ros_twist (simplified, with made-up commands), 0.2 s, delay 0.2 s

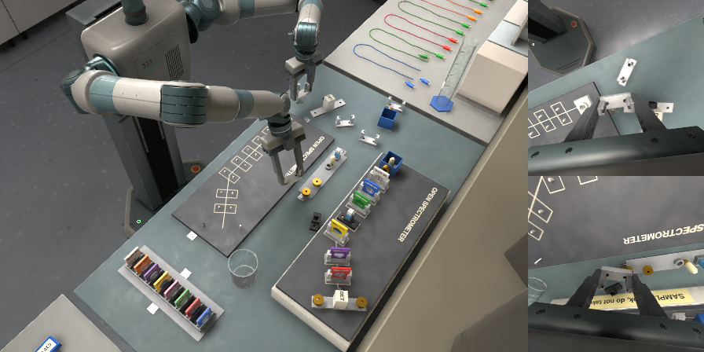R 613 40 82, 36 -12 -92, 34 94 1, 64. L 419 367 76, 0 0 -100, 26 97 0, 64. Base. Camera 1043 -646 1243, -35 45 -82, 78 62 0

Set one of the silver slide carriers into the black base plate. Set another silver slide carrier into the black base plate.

right_twist: {linear: {x: -0.124, y: -0.199, z: 0.000}, angular: {x: 0.00, y: 0.00, z: -0.59}}
right_gripper: {position: 0.057}
left_twist: {linear: {x: 0.001, y: -0.135, z: 0.003}, angular: {x: -0.02, y: -0.03, z: -0.70}}
left_gripper: {position: 0.057}
cmd_vel: {linear: {x: 0.000, y: 0.000}, angular: {z: 0.00}}
